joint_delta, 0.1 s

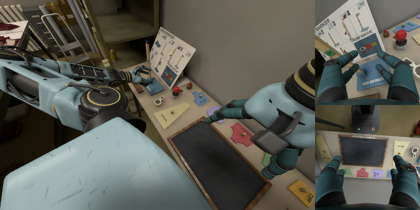R joints 120 14 -78 107 124 -98 8, 284 24 339, 0 0 -100, 0 100 0, 112, tips 19 -66 131, 19 66 131, -19 66 131, -19 -66 131. L joints 69 131 -108 123 58 17 82, 362 526 147, 94 1 -35, -16 -87 -46, 41, tips 19 28 131, 19 -29 131, -19 -28 131, -19 28 131. Torso joints 670. Base. Camera 94 62 562, 34 49 -80, 82 -58 0

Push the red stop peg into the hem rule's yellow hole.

R500500500500500501500500 L572495555586488271423501i500500500m500500500r500500500 B500500500
